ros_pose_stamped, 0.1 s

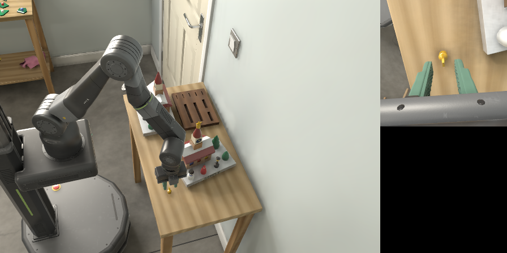R 430 -271 57, 0 0 -100, 100 1 0, 32. Base. Camera 210 -938 1273, 24 59 -77, 95 -30 7
pose: {position: {x: 0.4300, y: -0.2712, z: 0.0575}, orientation: {x: 0.703, y: 0.711, z: 0.002, w: 0.000}}
gripper: {position: 0.0316}
base: {forward: 0.0000, left: 0.0000, turn_left: 0.000}

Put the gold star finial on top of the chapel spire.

pose: {position: {x: 0.4300, y: -0.2705, z: 0.0439}, orientation: {x: 0.703, y: 0.711, z: 0.002, w: 0.000}}
base: {forward: 0.0001, left: 0.0000, turn_left: 0.000}
